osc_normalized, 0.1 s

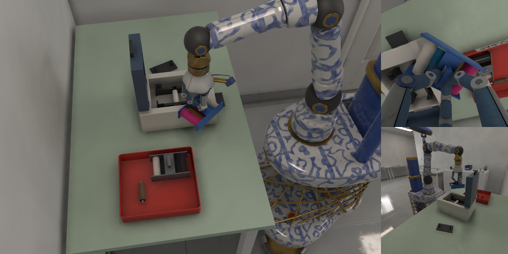R 455 -34 193, -1 0 -100, 80 60 -1, 5, tips 0 -14 146, 5 7 143, -6 7 143. Base. Camera 625 703 1137, -11 -57 -82, -98 21 -2

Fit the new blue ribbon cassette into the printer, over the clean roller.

[0.052, -0.129, 0.011, 0.004, -0.006, -0.164, 0.98, 0.000, 0.000, 0.000, 0.007, 0.003, 0.004, 0.000, 0.000, 0.000, 0.000, 0.000, 0.000]
